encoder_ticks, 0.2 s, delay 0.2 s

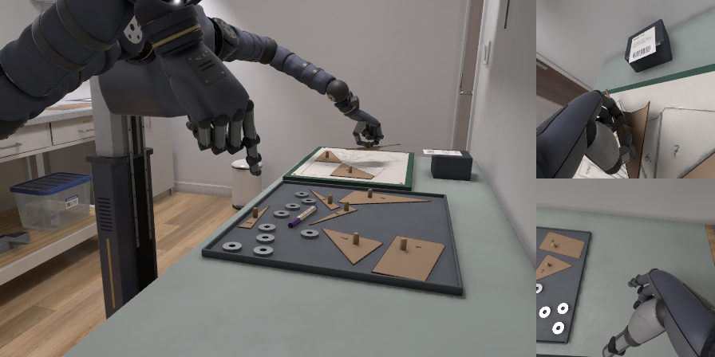R joints 10 68 19 100 84 -101 35, 426 -456 255, -26 48 -84, 88 -23 -41, 72, tips 15 -12 123, 15 106 124, 6 44 75, -10 40 66, -21 39 60. L joints 38 88 -64 102 40 -45 74, 477 548 77, 5 2 -100, -84 -54 -6, 2, tips 17 -33 107, 18 -57 108, 7 -44 71, -10 -40 63, -21 -39 57. Torso joints 714. Base. Camera 687 -977 363, -34 90 -26, 94 35 0
2163,2819,2261,3189,3001,900,2442,72,15,-12,123,15,106,124,6,44,75,-10,40,66,-21,39,60,2482,3049,1325,3209,2502,1540,2888,2,17,-33,107,18,-57,108,7,-44,71,-10,-40,63,-21,-39,57,714,0,0,2048

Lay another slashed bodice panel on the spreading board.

2162,2819,2263,3189,3001,900,2441,72,15,-12,123,15,106,124,6,43,75,-10,40,66,-21,39,60,2447,3010,1305,3169,2433,1575,2942,0,17,-35,106,18,-55,108,6,-44,71,-10,-41,63,-21,-39,58,714,0,0,2048
